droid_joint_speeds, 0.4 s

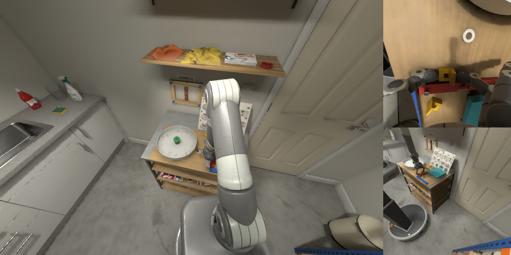R joints -4 46 -6 127 -21 -4 41, 498 -26 859, 17 -6 -98, 94 -30 18, 40, tips 0 -33 158, 30 124 157, 0 30 160, -30 125 156. Torso joints 892. Base. Camera 19 150 1760, 67 -6 -74, -9 -100 0

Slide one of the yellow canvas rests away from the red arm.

[0.00, 0.01, 0.00, 0.00, 0.00, -0.01, 0.00, 0.81, 0.000, 0.015, -0.002, 0.000, -0.014, 0.009, 0.000, -0.021, -0.004, 0.000, -0.016, 0.016, 0.000, 0.000, 0.000, 0.000]
